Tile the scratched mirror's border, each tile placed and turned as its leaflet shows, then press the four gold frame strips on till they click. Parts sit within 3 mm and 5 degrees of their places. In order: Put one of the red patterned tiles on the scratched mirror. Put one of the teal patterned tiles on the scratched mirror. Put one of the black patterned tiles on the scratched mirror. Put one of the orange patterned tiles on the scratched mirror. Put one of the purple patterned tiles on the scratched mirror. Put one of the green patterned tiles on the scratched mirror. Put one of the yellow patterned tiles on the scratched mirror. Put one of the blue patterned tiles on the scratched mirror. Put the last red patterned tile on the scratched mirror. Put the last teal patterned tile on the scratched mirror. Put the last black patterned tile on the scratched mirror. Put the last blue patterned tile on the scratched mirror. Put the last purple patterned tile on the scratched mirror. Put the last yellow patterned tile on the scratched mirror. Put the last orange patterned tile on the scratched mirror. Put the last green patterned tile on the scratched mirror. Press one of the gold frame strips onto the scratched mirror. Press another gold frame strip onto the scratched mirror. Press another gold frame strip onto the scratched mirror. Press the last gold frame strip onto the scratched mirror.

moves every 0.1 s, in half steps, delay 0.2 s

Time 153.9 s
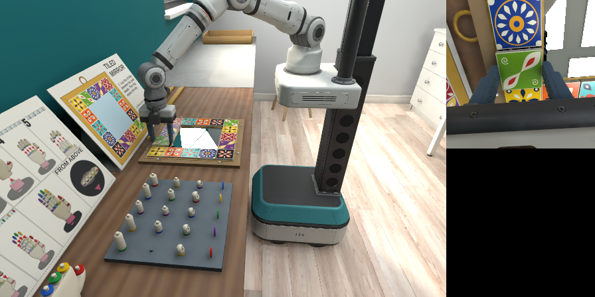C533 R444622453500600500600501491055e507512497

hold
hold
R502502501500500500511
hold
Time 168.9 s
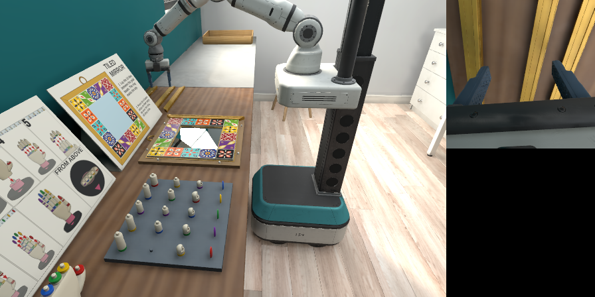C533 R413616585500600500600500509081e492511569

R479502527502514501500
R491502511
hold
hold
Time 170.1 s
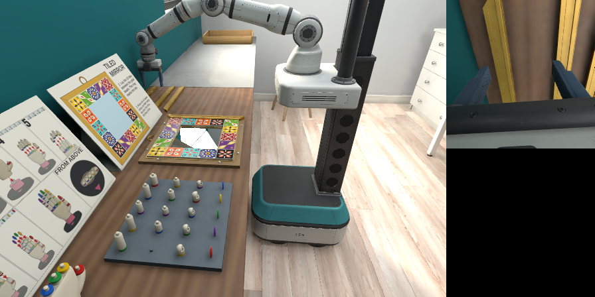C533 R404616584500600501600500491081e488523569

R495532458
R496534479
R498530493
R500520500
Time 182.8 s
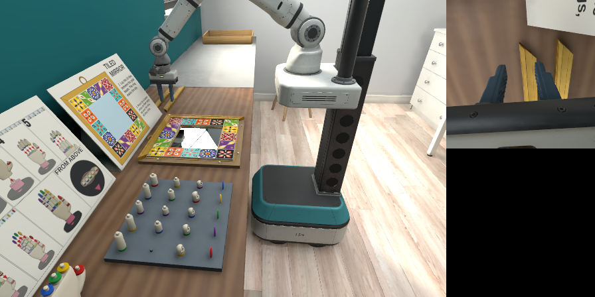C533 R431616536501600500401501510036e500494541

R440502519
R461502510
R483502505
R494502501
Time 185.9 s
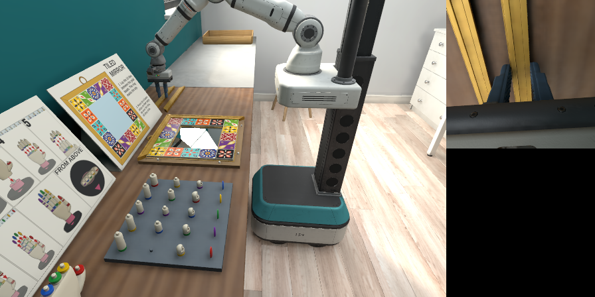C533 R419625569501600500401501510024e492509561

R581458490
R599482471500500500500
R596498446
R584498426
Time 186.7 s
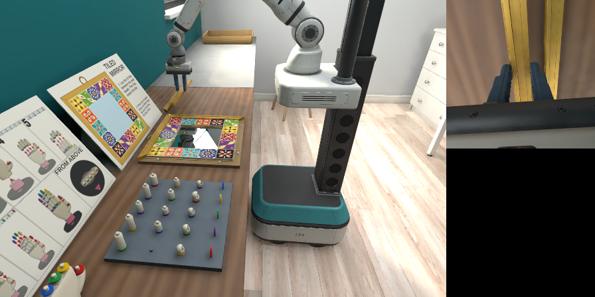C533 R445613557500600500401500510024e508484553

R564498405
R564500405
R564500405
R565498406498498499500
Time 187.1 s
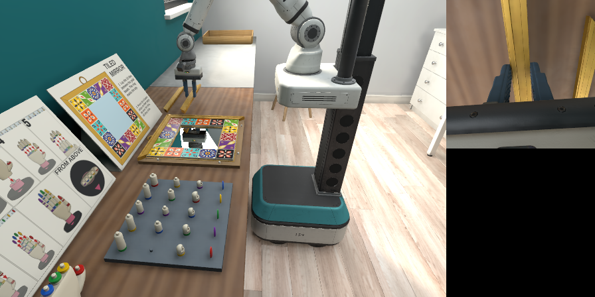C533 R459613537500600501401500510024e513478542

R564498405
R564498405
R565500404
R567500405
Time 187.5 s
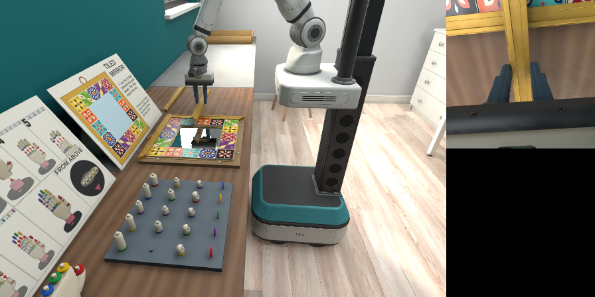C533 R474613515500600500400500509024e520475530

R564498405
R564498405
R565500406
R567500405500498500500
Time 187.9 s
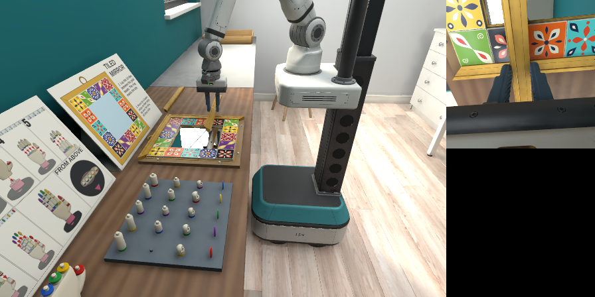C533 R486613497500600500400500509024e527473518

R567500408
R566502409
R557512420
R546522435
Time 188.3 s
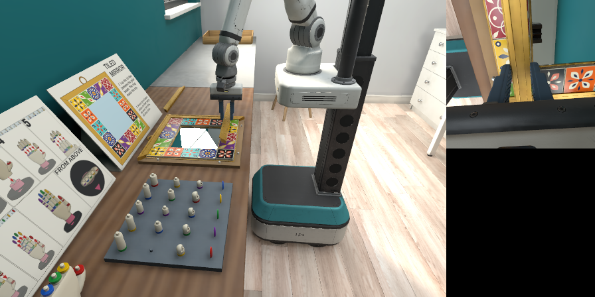C533 R502613475500600501400500508024e535473506

R528524461
R512522484
R502512497
hold
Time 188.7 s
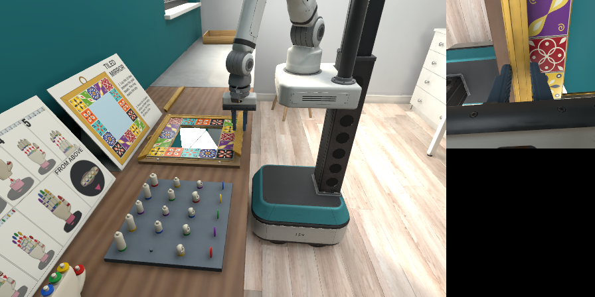C533 R512617462500600501400500508024e540477497

hold
hold
R498504499
R498510499
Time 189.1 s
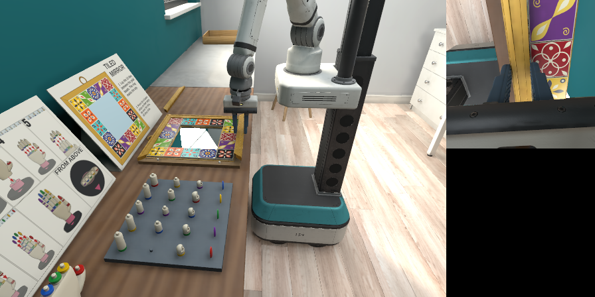C533 R512618461500600500400500508024e539478496

R497510498
R496508499
R494504501
R496504502
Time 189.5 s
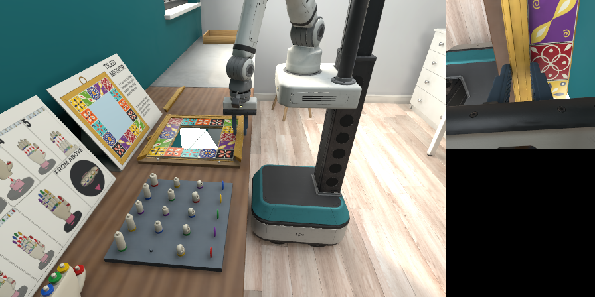C533 R512620461500600500400500508024e539479495

R497504500
R500506500
R500508500
R502510501
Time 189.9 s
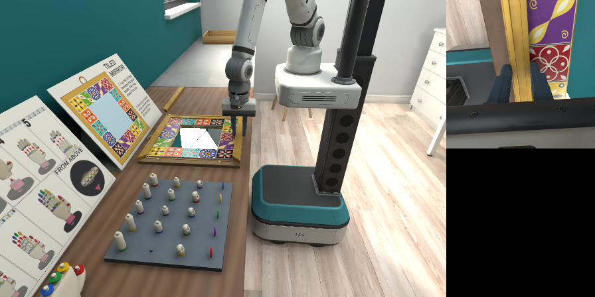C533 R511621461500600500400500509024e538480494

R500508500
hold
hold
R500510500
R502516501
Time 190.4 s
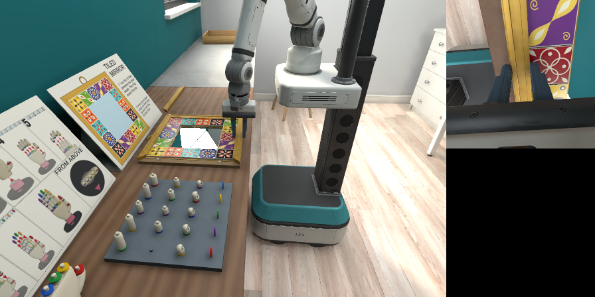C533 R511622461500600500400500508024e537481494

R502522501
R502528501
R500530503
R500532503
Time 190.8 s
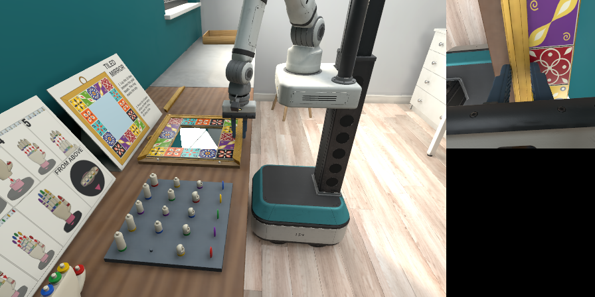C533 R511623461500600500400500508024e537481493

hold
hold
R500522503
R500514503
R500506503
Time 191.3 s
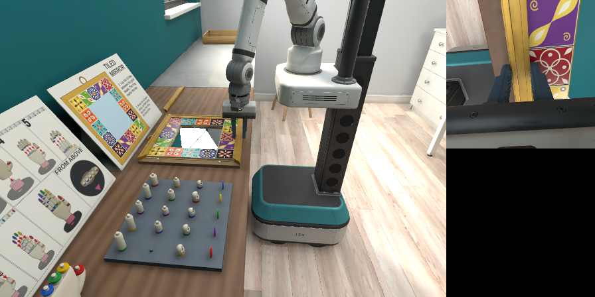C533 R511623461500600499400500508024e537482493

R500500503
R500496503
R500494503
hold
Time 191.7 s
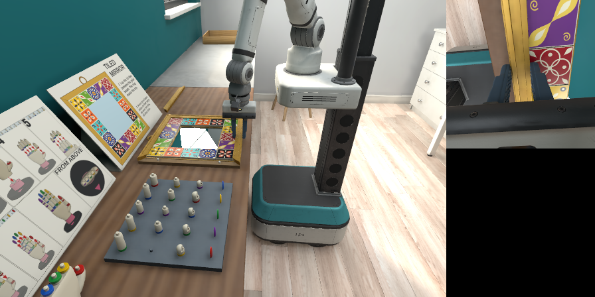C533 R511623461500600500400500508024e537481494

hold
R500494503501500498512
R500496503
hold
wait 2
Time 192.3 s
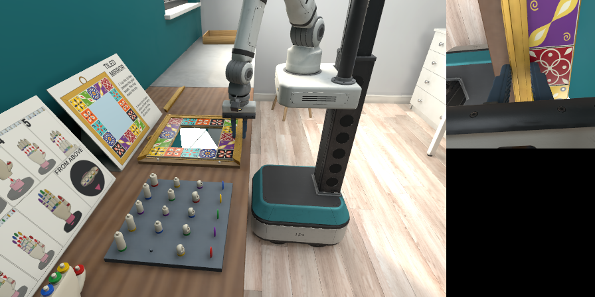C533 R511623461500600500400500508024e537481494

hold
hold
R499482502
R491466508
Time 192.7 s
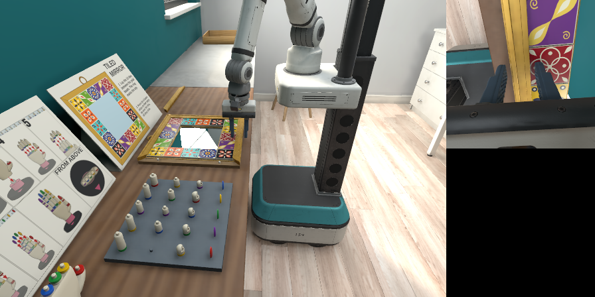C533 R511622461501600500400501508036e537481494

R467464533
R442478558
R426490575
R424498578
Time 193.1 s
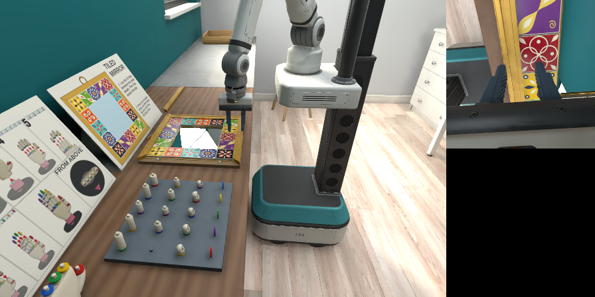C533 R507617465500600500400500508036e537477498

R424500578
R424500578
R424500578502502501500
R424500578
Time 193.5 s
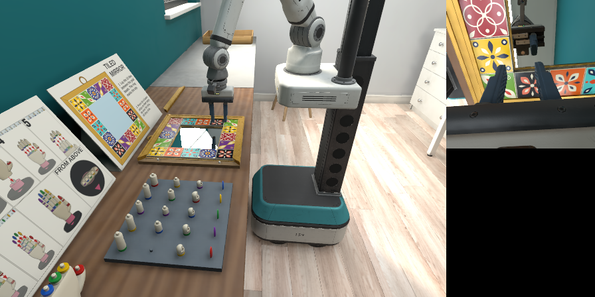C533 R491616482501600500400501508036e529477508

R424502578
R424500578
R424500578
R424500578
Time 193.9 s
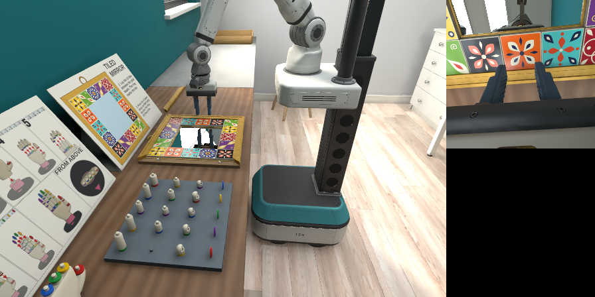C533 R475616498501600500400501509036e520479518

R424502578500502500500
R424500578
R424500578
R422500576
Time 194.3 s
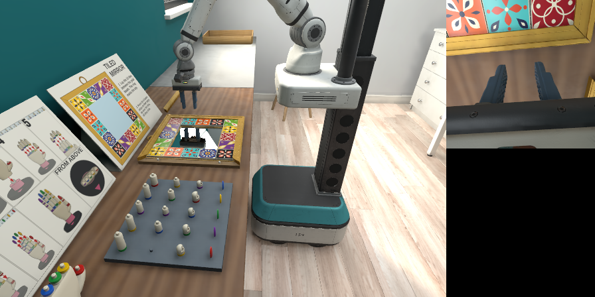C533 R459616514501600500401501510036e512482529

R424500578
R425500576
R432500571
R440502560
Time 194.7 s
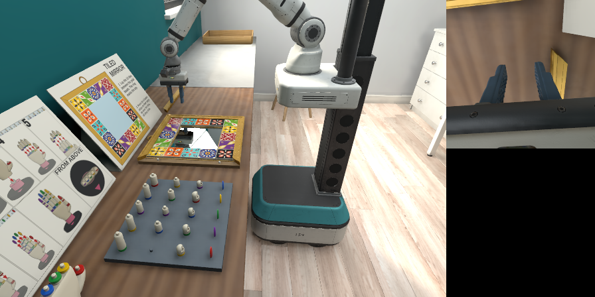C533 R444616529501600500401501510036e505488539

R457502542
R475504526
R489502511
hold
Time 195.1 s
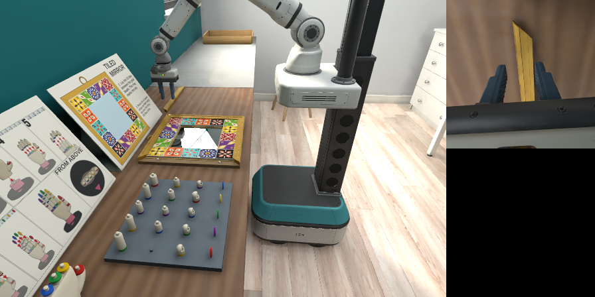C533 R431617542501600500401501510036e499495546

hold
hold
R502500520
R505500539
R507500559
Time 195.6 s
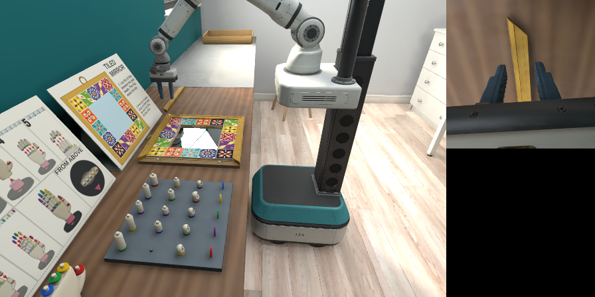C533 R431617543501600500401501510036e499496547

R507500569
R508502577
R510506579
R508518565
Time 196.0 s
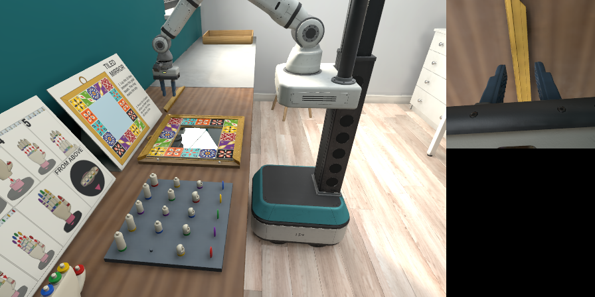C533 R431617552500600500401500510036e499495553

R505532545500500500500
R503536522
R501532508
R502520501
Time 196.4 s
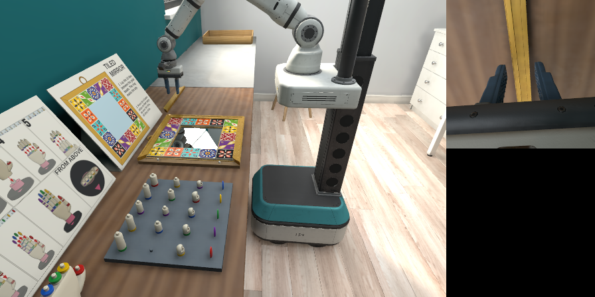C533 R433621567501600500401501510036e499497560

R500510500500500500477
R500504500
hold
hold
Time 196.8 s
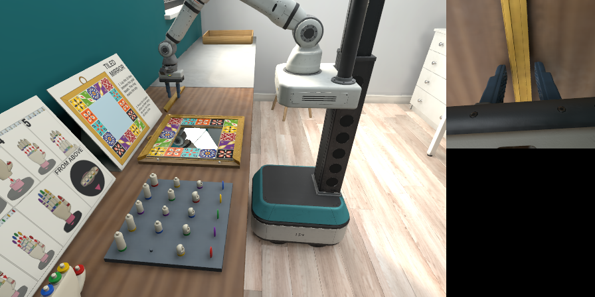C533 R433625568501600500401501510036e497500561

R500500500
hold
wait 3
R500480500
R505460497
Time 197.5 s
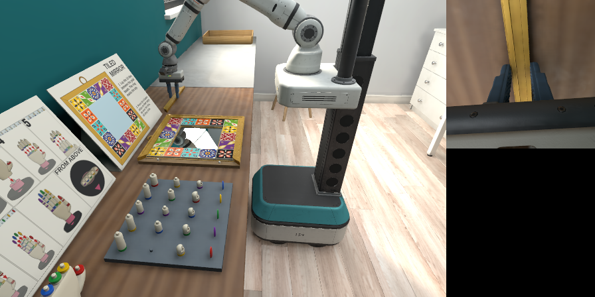C533 R433626568501600500401501510024e497500561

R524440483
R547438466
R568456449500504500500
R577482434500510500500
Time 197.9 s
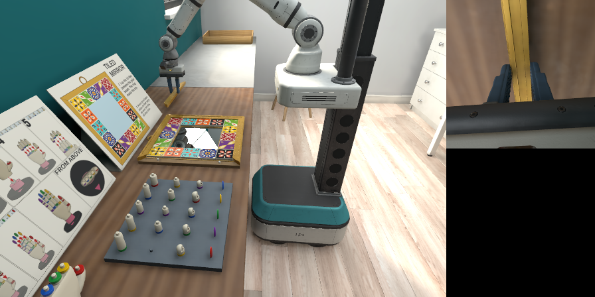C533 R436617566500600500401500510024e500494560

R573496420500520500500
R560498410500530500500
R551498403498534499500
R546500399500536497500
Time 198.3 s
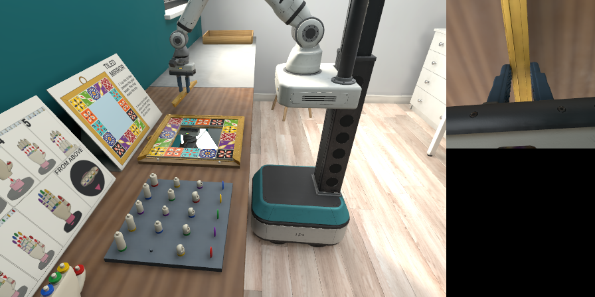C533 R451613551500600500402499520024e509483553

R542500398500536500500
R537500397500534500500
R534498397498534499500
R531498395498536499500
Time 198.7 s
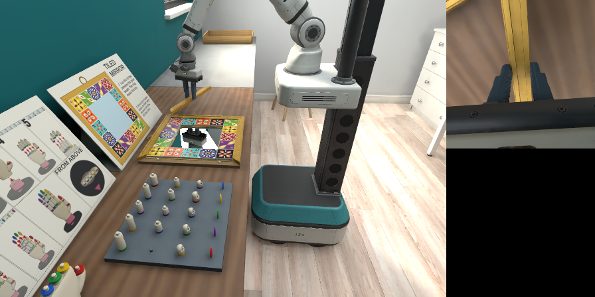C533 R461613530500600501411500545024e513479541

R528500393500536500500
R524500392500534500500
R518500392500534500500
R511498392497536500500
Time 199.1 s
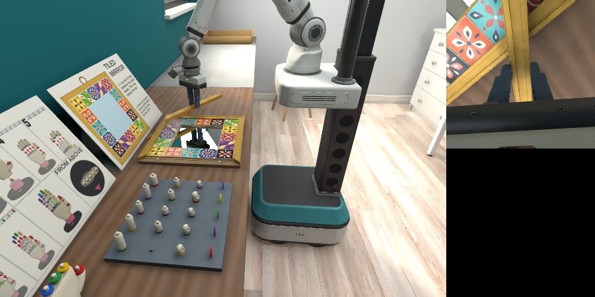C533 R467613508500600501425500566024e516478528

R507498391498536499500
R502500390500536500500
R502500390500536500500
R502500390499534502500
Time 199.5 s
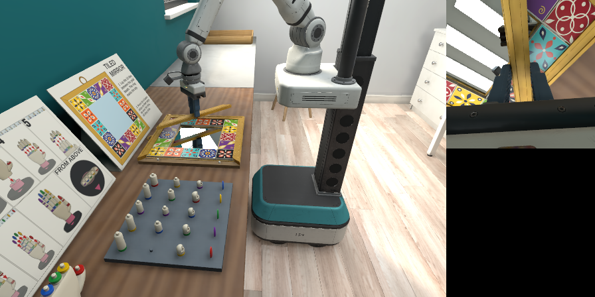C533 R469613488500600500442500581024e519481516

R501498392499534502500
R501500389499536502500
R501500389498536499500
R502500390498534499500
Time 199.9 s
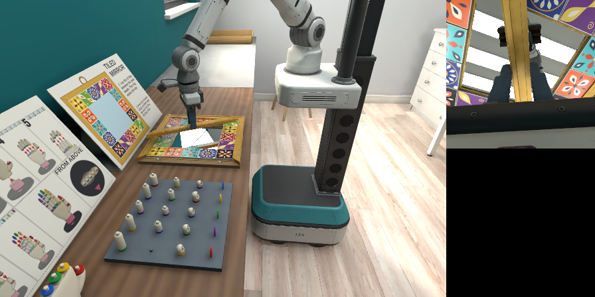C533 R469613465500600501464500593024e520487503

R501500392500534500500
R500502393499534502500
R500512406499532502500
R502522426499526502500
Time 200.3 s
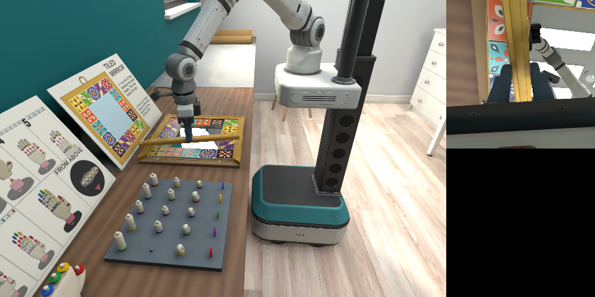C533 R470613439501600501492499600024e522497492

R500526457499516502500
R500522484
R498512499498502499500
hold
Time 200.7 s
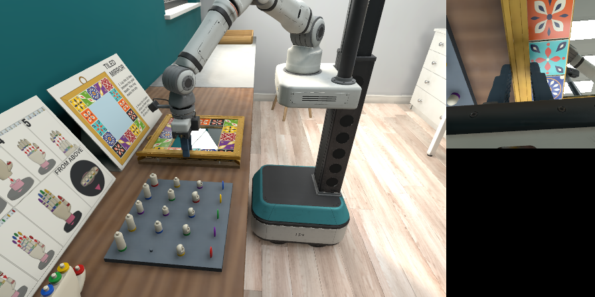C533 R470618426500600500508500600024e522507483

hold
hold
R499504502
R500508500
R502510501
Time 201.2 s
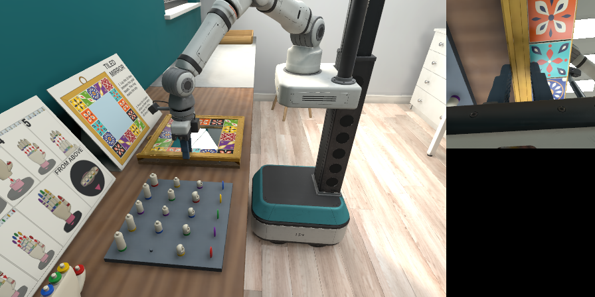C533 R470619426501600500509500600024e521508483

R500508503
R501504506
R499502504
R500502503
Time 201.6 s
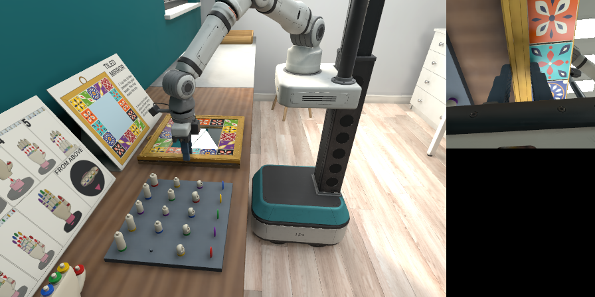C533 R470620426501600500509500600024e521509483

R502506501
R500510500
R500512500
R500508500
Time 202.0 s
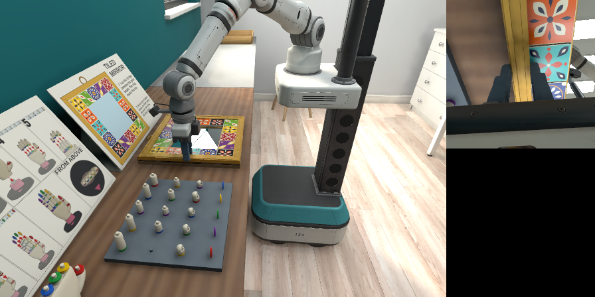C533 R470621426500600500509500600024e521509483

hold
hold
R502514501
R502524501
R502532501
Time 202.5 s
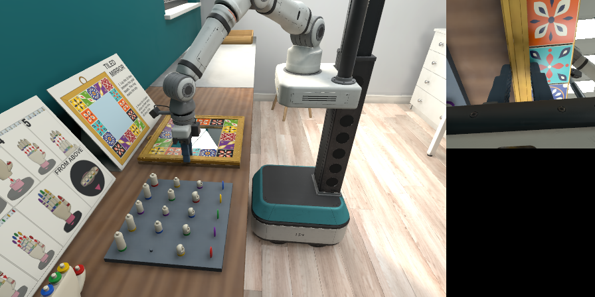C533 R470622426501600499509500600024e521510483

R502538501
R502542501
R502546501
hold
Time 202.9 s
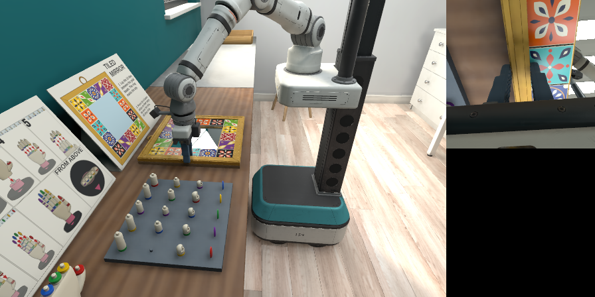C533 R470623426500600499509501600024e520511483

hold
R502532501
R502520501
R502510501
R502500501
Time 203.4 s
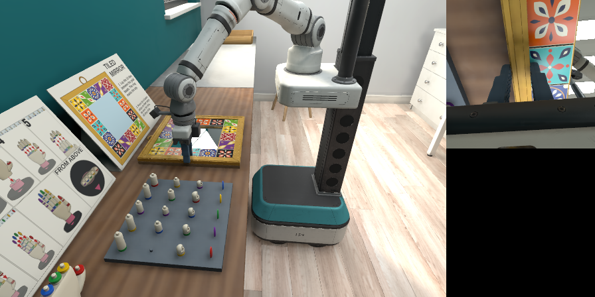C533 R470623426500600500509500600024e520511482

R502496501
R502494501
R502492501
hold
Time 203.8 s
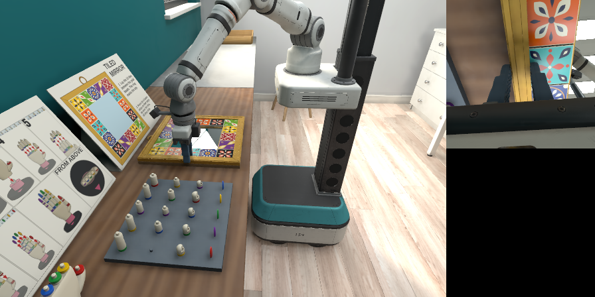C533 R470623426500600500509500600024e521510483

hold
R502494501501500498512
R502496501
hold
R500500500
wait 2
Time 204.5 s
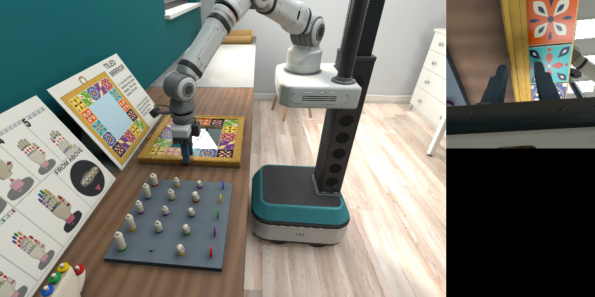C533 R470622427501600500509500600036e521510483

hold
hold
R500484500
R502462501
R502434504
